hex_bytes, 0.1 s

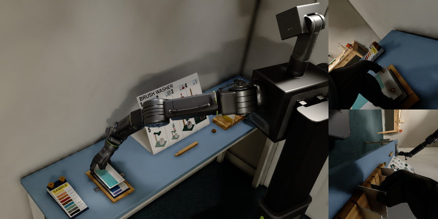R 569 1080 1574, -49 71 51, -72 0 -69, 8, tips 13 29 105, 20 49 106, 5 50 105, -8 33 55, -18 33 50. L -195 1118 1086, 2 100 5, 74 -5 67, 73, tips 13 3 104, 19 -84 104, 6 -80 105, -9 -36 48, -19 -35 43. Base. Camera 1157, 5 58 81, 100 -8 0

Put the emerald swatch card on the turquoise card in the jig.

800800800800800800FFF8018128008017EC8028008008008008008008008008007FF7FA814800800800481800800800800800800800800800800800800800800800800800800
